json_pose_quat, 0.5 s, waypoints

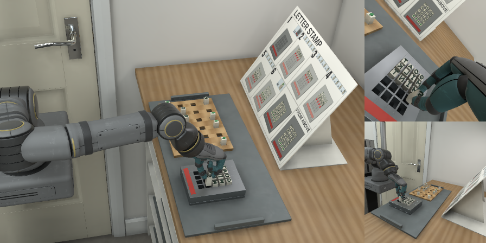R 502 -215 74, 0 0 -100, 100 -3 0, 2, tips 13 28 104, 13 49 105, 5 37 53. Base. Camera 232 -1017 913, 19 76 -63, 98 -22 3
{"arm": {"position": [0.502, -0.215, 0.074], "rotation": [0.002, -0.718, -0.696, 0.001], "gripper": 0.002, "thumb": [0.013, 0.028, 0.104], "index": [0.013, 0.049, 0.105], "middle": [0.005, 0.037, 0.053]}, "base": [0.000, 0.000, 0.000]}

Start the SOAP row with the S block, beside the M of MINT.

{"arm": {"position": [0.503, -0.214, 0.064], "gripper": 0.000, "thumb": [0.014, 0.039, 0.101], "index": [0.015, 0.039, 0.102], "middle": [0.005, 0.037, 0.054]}}
